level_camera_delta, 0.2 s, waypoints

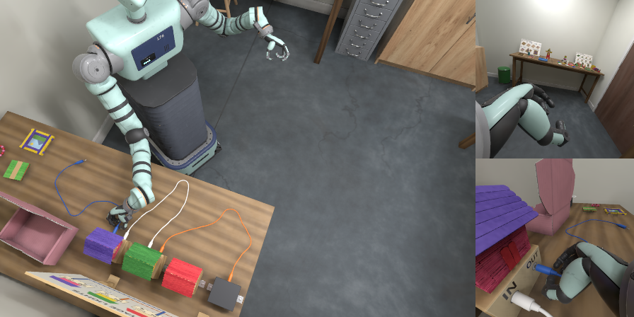R -465 1181 201, -17 72 -67, -93 11 35, 8, tips 14 24 90, 15 54 92, 5 36 64. L 168 1009 862, -5 53 -85, -100 -1 5, 17, tips 14 -19 90, 14 -60 92, 5 -37 63. Base. Camera 1210, 0 92 38, 100 0 0

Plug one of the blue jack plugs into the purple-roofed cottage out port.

R500501503500500501500t500500500i500501500m500500499 L500500500500500500501t500501500i500500500m500500501 B500500500
